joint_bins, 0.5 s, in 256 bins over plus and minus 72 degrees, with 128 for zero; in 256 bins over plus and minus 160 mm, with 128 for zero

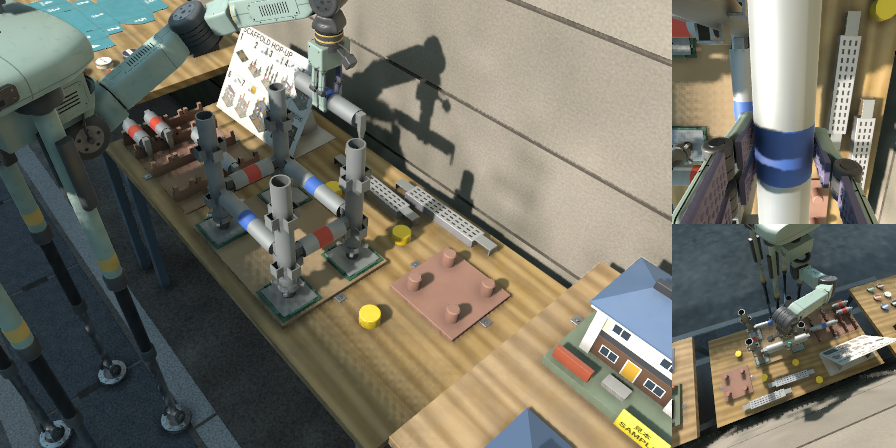R joints 11 113 80 66 73 109 26, 624 -426 1048, 1 2 -100, 95 -31 0, 41. Torso joints 606. Base. Camera -365 -1079 1770, 61 39 -69, 54 -84 0

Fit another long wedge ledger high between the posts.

133 129 128 135 125 127 116 68 128 128 128 128
